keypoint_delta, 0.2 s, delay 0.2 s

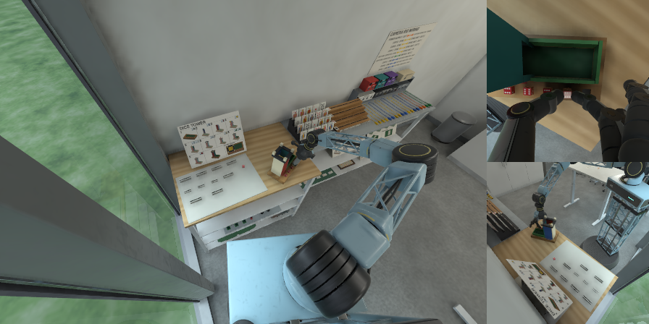R 359 1021 772, -17 98 10, 62 3 78, 12, tips 0 -19 175, 30 106 171, 0 16 177, -30 106 171. Camera 1078, 0 80 60, 100 0 0

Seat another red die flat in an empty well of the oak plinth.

R502501500508500510493500491t500502499i500500500m500496498r500500500
